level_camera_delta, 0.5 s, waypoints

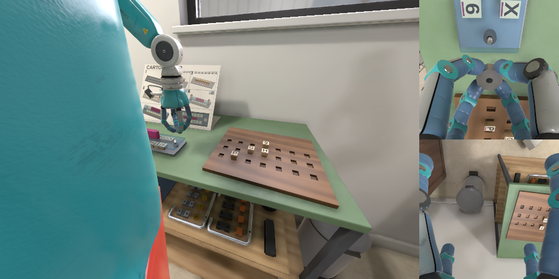R 377 -120 4, -1 100 0, -50 0 87, 126, tips 0 -73 123, 72 0 123, 0 72 123, -72 0 123. L -104 198 419, 0 100 0, -45 0 89, 19, tips 0 16 122, 16 0 123, 0 -16 123, -17 0 123. Base. Head 60 30. Camera 290, 0 50 87, 100 0 0

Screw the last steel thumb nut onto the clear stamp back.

R500500501 L480523511500500500485t500485492i478500487m500523487r523500487 B500500500
